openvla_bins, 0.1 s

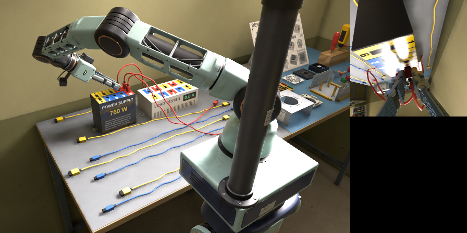R -235 -123 1153, 61 31 73, -57 -48 67, 15. Base. Camera 717, 4 -83 -55

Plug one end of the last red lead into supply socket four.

128 128 128 128 128 128 0 128 128 128
